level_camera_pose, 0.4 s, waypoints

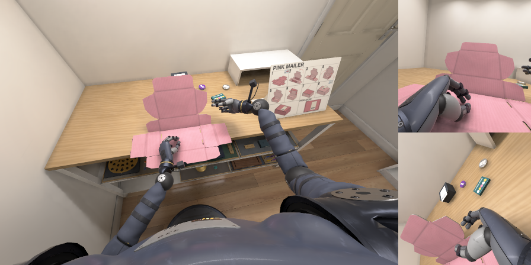R 78 475 522, -99 14 3, 10 55 83, 44, tips 15 17 124, 24 76 125, 6 76 125, -10 40 66, -21 39 59. L -115 593 369, 40 52 76, 59 49 -64, 5, tips 15 -37 123, 24 -57 125, 6 -57 126, -10 -40 66, -22 -39 60. Base. Head -10 55. Camera 1413, 0 81 58, 100 0 0
R519619381401514503510555583044t500500500i500500500m500500500r500500500l500500500 L471648342540552576559549436005t500500500i500500500m500500500r500500500l500500500 B500500500 E500500

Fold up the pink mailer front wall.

R520619380401516503512553584035t500509500i499492500m500492500l500499500 L471649342539553575558549435018t488513501
